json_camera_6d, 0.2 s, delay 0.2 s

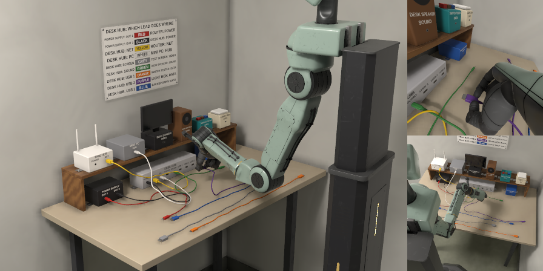R 0 146 2448, -29 78 55, 68 -23 70, 3, tips 23 40 128, 24 70 131, 8 54 75, -14 52 67. Base. Camera 1760, 0 -95 -32
{"arm": {"position": [0.000, 0.146, 2.448], "rotation": [-0.675, -0.575, 0.462, 0.677, -0.234, 0.698], "gripper": 0.003, "thumb": [0.023, 0.040, 0.128], "index": [0.024, 0.070, 0.131], "middle": [0.008, 0.054, 0.075], "ring": [-0.014, 0.052, 0.067]}, "base": [0.000, 0.000, 0.000]}

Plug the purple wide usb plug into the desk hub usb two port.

{"arm": {"position": [-0.027, 0.148, 2.522], "rotation": [-0.596, -0.605, 0.529, 0.761, -0.215, 0.612], "gripper": 0.000, "thumb": [0.026, 0.062, 0.116], "index": [0.029, 0.049, 0.117], "middle": [0.008, 0.054, 0.075], "ring": [-0.014, 0.052, 0.067]}, "base": [0.000, 0.000, 0.000]}
